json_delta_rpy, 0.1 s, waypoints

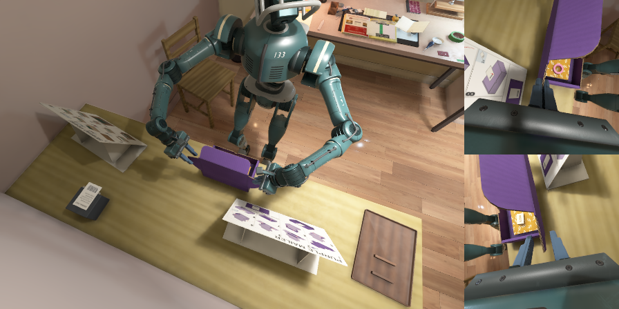R 593 -119 187, -3 55 -84, 100 9 3, 34. L 566 177 189, 5 -55 -84, -100 -8 0, 2. Base. Camera 865 234 1007, -40 -22 -89, -45 89 -2

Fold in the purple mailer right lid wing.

{"right": {"position": {"x": 0.1, "y": -0.2, "z": 0.6}, "rotation": {"roll": -0.3, "pitch": 0.2, "yaw": 0.1}, "grip": 0.00}, "left": {"position": {"x": -0.5, "y": 0.3, "z": 0.5}, "rotation": {"roll": 0.0, "pitch": -0.2, "yaw": 0.0}, "grip": 0.00}}
